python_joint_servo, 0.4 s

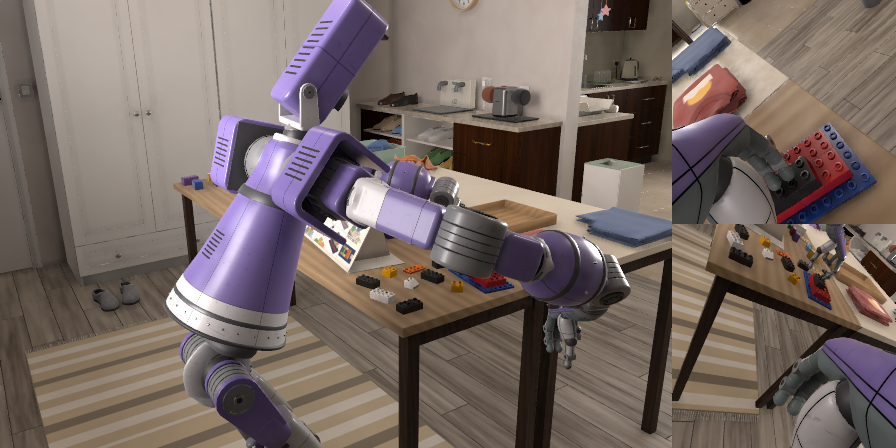R joints 74 87 -73 84 130 -57 -84, 397 -445 889, 0 0 -100, 47 88 0, 44, tips 14 17 125, 24 76 125, 7 76 125, -10 41 66. L joints 98 23 -91 71 55 -57 51, 627 64 867, -11 2 -99, -98 14 11, 46, tips 15 -17 124, 24 -78 126, 7 -78 127, -10 -40 66. Torso joints 451. Base. Camera -496 -1152 1498, 47 83 -30, 86 -50 -3
right.servo_j([1.297, 1.516, -1.279, 1.474, 2.277, -0.999, -1.471])
right.gripper.move(0.044)
right.move_thumb(0.014, 0.017, 0.125)
right.move_index(0.024, 0.076, 0.125)
right.move_middle(0.007, 0.076, 0.125)
right.move_ring(-0.010, 0.041, 0.066)
left.servo_j([1.712, 0.398, -1.595, 1.246, 0.959, -0.997, 0.884])
left.gripper.move(0.046)
left.move_thumb(0.015, -0.017, 0.124)
left.move_index(0.024, -0.078, 0.126)
left.move_middle(0.007, -0.078, 0.127)
left.move_ring(-0.010, -0.040, 0.066)
torso.move(0.451)
base.move(0.000, 0.000, 0.000)

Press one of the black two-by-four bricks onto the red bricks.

right.move_thumb(0.015, 0.016, 0.125)
right.move_ring(-0.010, 0.041, 0.065)
left.servo_j([1.719, 0.400, -1.588, 1.248, 0.975, -1.015, 0.872])
left.move_index(0.024, -0.077, 0.126)
left.move_middle(0.006, -0.078, 0.126)
left.move_ring(-0.010, -0.041, 0.066)
